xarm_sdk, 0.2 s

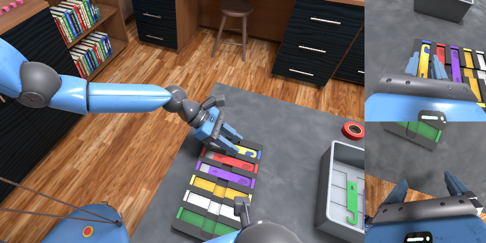R 468 -315 124, 0 0 -100, 96 -28 0, 94. L 671 -38 40, 56 -62 -55, -74 -67 0, 33. Camera 381 -310 616, 26 57 -78, 89 -45 -3
right.set_servo_cartesian([467.9, -315.4, 124.4, 179.9, -0.1, 73.5])
right.set_gripper_position(850)
left.set_servo_cartesian([671.3, -37.6, 39.6, 179.7, -56.9, -47.7])
left.set_gripper_position(302)

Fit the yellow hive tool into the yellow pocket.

right.set_servo_cartesian([468.0, -315.4, 124.3, 179.9, -0.1, 73.5])
left.set_servo_cartesian([671.5, -37.0, 31.5, 179.9, -56.9, -47.8])
